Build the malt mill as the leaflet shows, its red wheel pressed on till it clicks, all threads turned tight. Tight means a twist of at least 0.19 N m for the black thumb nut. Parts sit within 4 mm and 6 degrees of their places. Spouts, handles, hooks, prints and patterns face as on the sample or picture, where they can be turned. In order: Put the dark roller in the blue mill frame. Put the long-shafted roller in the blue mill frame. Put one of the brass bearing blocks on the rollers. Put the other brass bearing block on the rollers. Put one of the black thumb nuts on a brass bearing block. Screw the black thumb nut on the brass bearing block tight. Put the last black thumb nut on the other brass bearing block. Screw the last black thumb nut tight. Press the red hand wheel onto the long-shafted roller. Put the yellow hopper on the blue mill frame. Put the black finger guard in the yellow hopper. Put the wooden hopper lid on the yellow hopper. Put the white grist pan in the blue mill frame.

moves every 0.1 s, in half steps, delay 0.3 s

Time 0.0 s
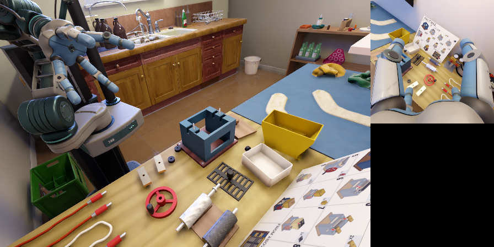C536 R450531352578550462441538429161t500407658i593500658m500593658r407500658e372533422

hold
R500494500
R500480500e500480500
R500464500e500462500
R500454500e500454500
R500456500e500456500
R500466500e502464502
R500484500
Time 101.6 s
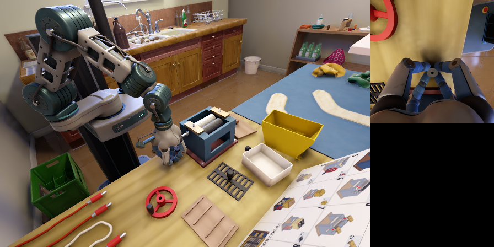C536 R476623364500600500511500599020t500481656i520500657m500519657r481500657e424510376

R525408473488484487500
R527402469486480485500
R533402472484478486500
R541406475484480486500
R557414489486480487500e497494506
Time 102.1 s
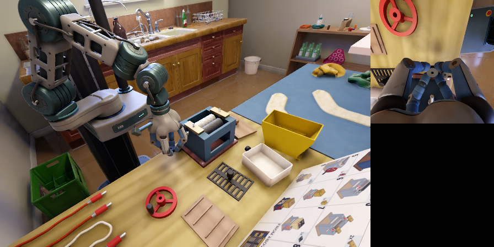C536 R481602359509599493501507600020t500481656i520500657m500519657r481500657e414502378

R575430507491480491500e523504503
R588450528496478496500e548512500
R593474542500478500500
R593492554503480506500
R590500562505480509500
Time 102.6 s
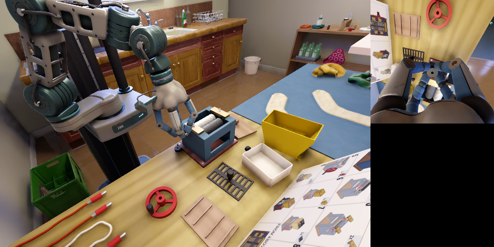C536 R496582357520597486485517597020t500481656i520500657m500519657r481500657e416500379

R583506573508478515500t500517491
R572510582508478519500
R557514588508480519500
R541516590506482517500
R525518580506486513500e559528525
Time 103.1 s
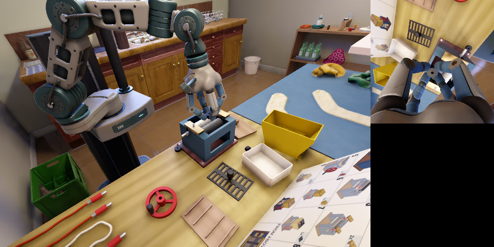C536 R518581373513599494465510593020t500481656i520500657m500519657r481500657e441507380

R518518564503492510500e541526521
R509516541
R505514522
R501510508502500500500
hold
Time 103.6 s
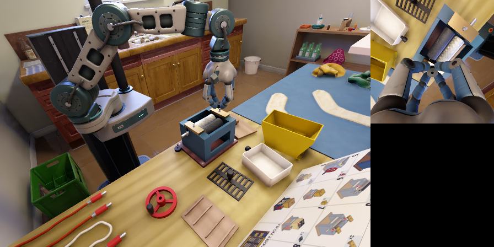C536 R527585394500600499453501588020t500481656i520500657m500519657r481500657e456513386

hold
hold
hold
R502506498
R502510498
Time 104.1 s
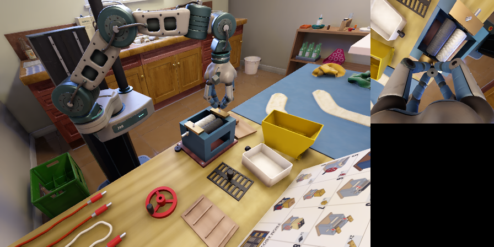C536 R527587395500600500453500588020t500481656i520500657m500519657r481500657e456513386

R500512498
R500510498500500502500
R500510498
R502512500
R500512500
R500510500
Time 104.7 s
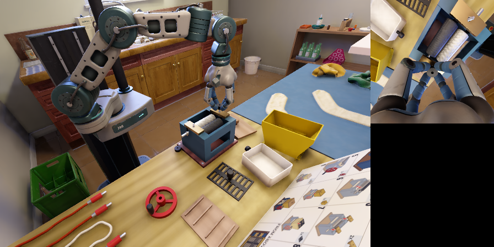C536 R528589395499600500453500588020t500481656i520500657m500519657r481500657e457514386

R500506498
R500504498
hold
hold
R500504498500546500500
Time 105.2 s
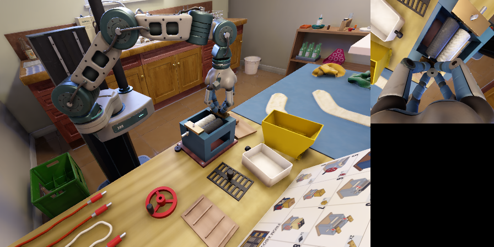C536 R527591395500600500453500588020t500481656i520500657m500519657r481500657e457515386

R500504498498592500500
R500504498498612500500
R500504498500614500500
R500502498500614500500
R500502498500614502500
R500504500500614502500
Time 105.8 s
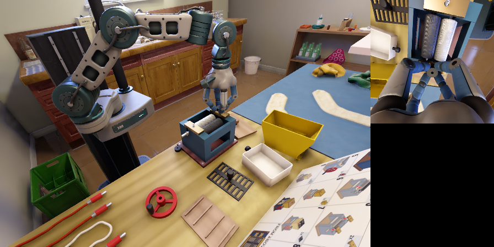C536 R528591395500600500513500599020t500481656i520500657m500519657r481500657e457514386

R500502500500614502500
R500502500500614500500
R500502500500614500500
R500502500500612500500
R500502500500612502500
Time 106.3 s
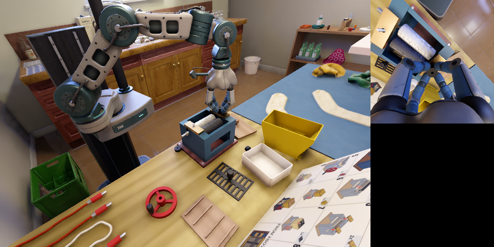C536 R527591395499600500592500540020t500480656i520500657m500519657r481500657e457513386

R500502500500612502500t500516492
R500502500500614500500
R500502500500614500500
R500502500500612500500
R502502500500612500500
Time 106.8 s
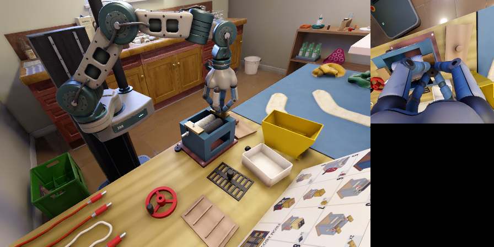C536 R527591395499600501582501443020t500480656i520500657m500519657r481500657e458511386

R502502500500612500500
R502502500500614500500
R502502500500614500500
R502502500500612500500
R502502500500612500500
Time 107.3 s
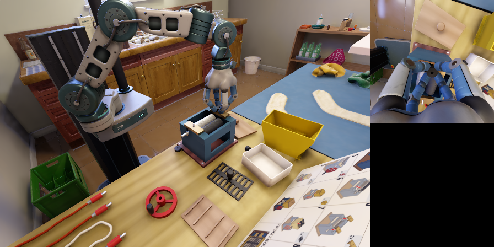C536 R527591395500600501493500400020t500480657i520500657m500519657r481500657e458510386

R502502500500614500500
R502502500500606500500
R502502500500568500500
hold
hold
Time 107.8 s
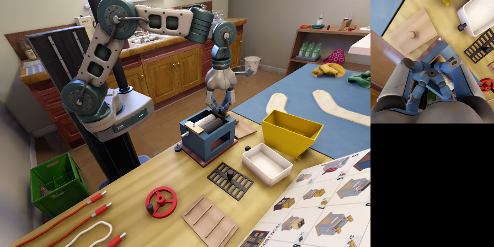C536 R527592395500600500411500454020t500480656i520500657m500519657r481500657e458508386

hold
R500500500500500500500
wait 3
R502502500500496500500t500510495i482500490m500482490r518500490
R502502498500492500500t500502500i497500499m500497499r503500499
R502502498500486500500t500498500i502500500m500502500r498500500
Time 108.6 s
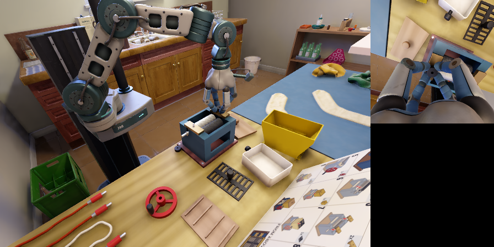C536 R527591395500600500404500473020t500480657i520500657m500519657r481500657e458508386

R502502498500474500500t500496500i504500500m500503500r497500500
R500502498500440498500t500494500i506500500m500506500r493500500
R500502500500406498500t500493500i506500500m500506500r493500499
R500500500500390500500t500496500m500505500
R500500500500386500500t500499500r498500500
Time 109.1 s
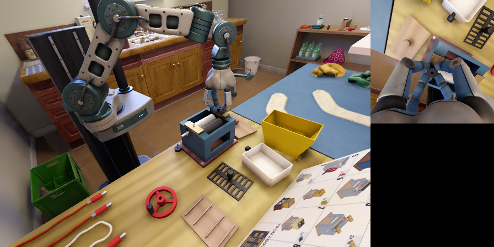C536 R528592395500600500413500451028t500476657i523500657m500523657r477500658e458508386

R500500500500384500500m500501500
R498498500500384500500e498510498
R500500500500386500500
R500500500500386500500
R502500500502386498500
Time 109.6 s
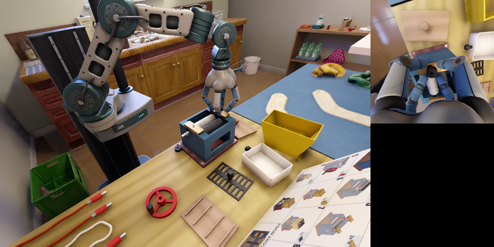C536 R527592395500600500487500401036t500473657i528500657m500528657r472500657e458508386

R500500500502386500500
R500500498500386500500
R500500500500386500500
R500500502500386498500
R500500500500386498500e500508500
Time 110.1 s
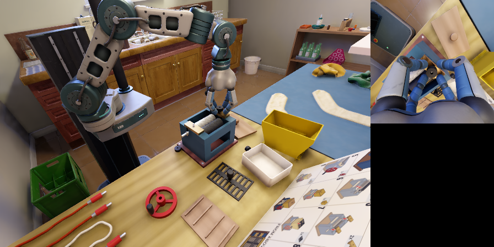C536 R527592395500600501585501447036t500473657i528500657m500528657r472500657e458509386

R500500500500386500500
R500500500500384500500
R500500500500384500500
R500500500500386498500
R500500500500386498500
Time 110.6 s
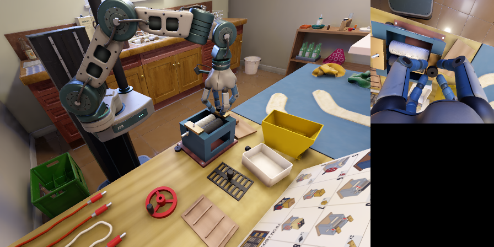C536 R528592395500600501588500547036t500473657i528500657m500528657r472500657e458510386

R500500500500386500500e500506500
R500500500498386500500
R500500500500386498500
R498500500500386498500
R498500500500386500500
